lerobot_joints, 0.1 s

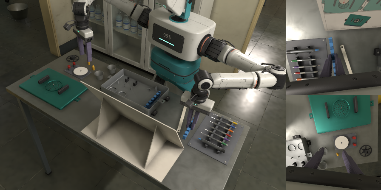R joints 131 51 -120 97 -65 91 -134, 456 -293 986, 0 0 -100, -12 -99 0, 70. L joints 126 76 -121 120 -81 90 -124, 368 356 892, 0 0 -100, 26 -97 0, 11. Torso joints 277. Base. Camera 1078 686 1714, -56 -50 -66, -70 72 5
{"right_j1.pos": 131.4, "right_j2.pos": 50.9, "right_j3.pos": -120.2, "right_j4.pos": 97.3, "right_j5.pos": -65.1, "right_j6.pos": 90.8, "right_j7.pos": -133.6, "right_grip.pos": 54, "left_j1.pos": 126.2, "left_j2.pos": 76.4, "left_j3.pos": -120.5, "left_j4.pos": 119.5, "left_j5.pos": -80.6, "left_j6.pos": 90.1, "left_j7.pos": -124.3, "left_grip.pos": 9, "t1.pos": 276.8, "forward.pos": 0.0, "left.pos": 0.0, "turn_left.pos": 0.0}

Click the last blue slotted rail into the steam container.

{"right_j1.pos": 131.4, "right_j2.pos": 50.9, "right_j3.pos": -120.2, "right_j4.pos": 97.3, "right_j5.pos": -65.1, "right_j6.pos": 90.8, "right_j7.pos": -133.7, "right_grip.pos": 54, "left_j1.pos": 127.7, "left_j2.pos": 70.4, "left_j3.pos": -116.5, "left_j4.pos": 120.5, "left_j5.pos": -74.9, "left_j6.pos": 92.1, "left_j7.pos": -118.2, "left_grip.pos": 0, "t1.pos": 276.8, "forward.pos": 0.0, "left.pos": 0.0, "turn_left.pos": 0.0}
